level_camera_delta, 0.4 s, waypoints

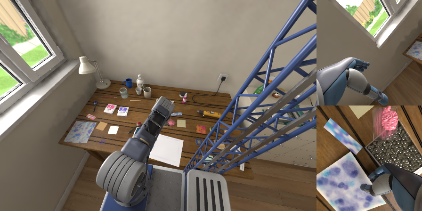R 46 939 727, 9 50 86, -5 87 -50, 2, tips 13 29 104, 13 50 105, 5 36 62, -8 34 55. L -536 368 116, 0 100 0, 99 0 -17, 81, tips 13 10 103, 18 -89 104, 3 -89 105, -11 -90 102. Camera 963, 0 77 64, 100 0 0

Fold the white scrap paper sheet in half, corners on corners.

R500495504500500500517t500487500i500512500m500500500r500500500 L500500500500500500500
